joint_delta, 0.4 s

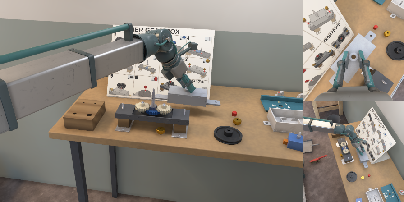R joints 29 91 175 162 -15 -58 -154, 829 -498 105, 37 -46 -80, -78 -63 0, 25. Torso joints 582. Camera -53 -495 507, 87 13 -47, 16 -99 2

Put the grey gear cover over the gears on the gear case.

R494563484485505439488475
